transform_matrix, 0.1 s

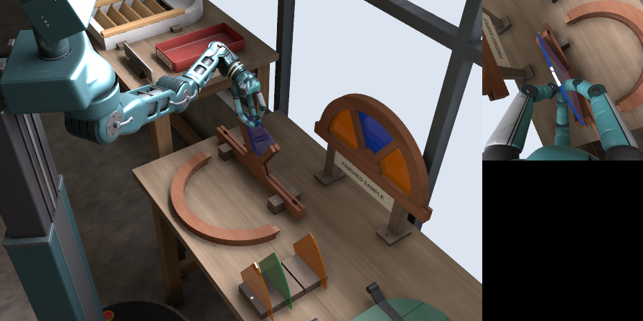R 484 352 222, 22 -48 -85, -78 44 -45, 0, tips 0 -6 151, 10 6 152, -5 3 151. Base. Camera 315 -1033 1329, 7 74 -67, 100 -9 -1
matrix: -0.588 -0.778 0.221 0.484 -0.758 0.435 -0.485 0.352 0.281 -0.453 -0.846 0.222; gripper: 0.000; thumb: 0.000 -0.006 0.151; index: 0.010 0.006 0.152; middle: -0.005 0.003 0.151
base: 0.000 0.000 0.000

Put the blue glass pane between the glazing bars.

matrix: -0.588 -0.778 0.222 0.485 -0.758 0.435 -0.486 0.352 0.281 -0.454 -0.846 0.218; gripper: 0.026; thumb: 0.000 0.015 0.136; index: -0.020 -0.012 0.127; middle: 0.023 -0.013 0.126
